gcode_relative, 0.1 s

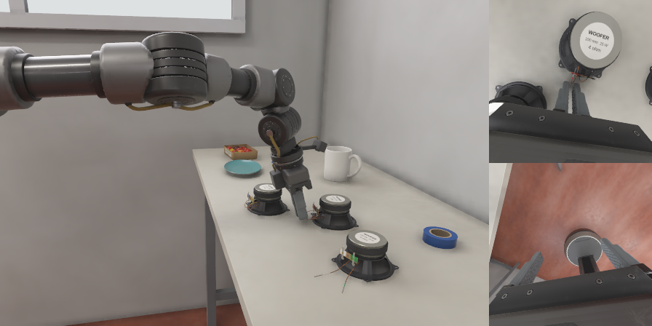R 523 68 1065, 0 0 -100, 0 -100 0, 110. L 482 768 861, 20 19 -96, 69 -73 0, 8. Camera 790 46 1192, -52 81 -27, 84 54 1

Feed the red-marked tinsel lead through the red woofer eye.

T2 G91 G1 X-0.1 Y0.0 Z0.0 A0.0 B0.0 C0.0 S9.1
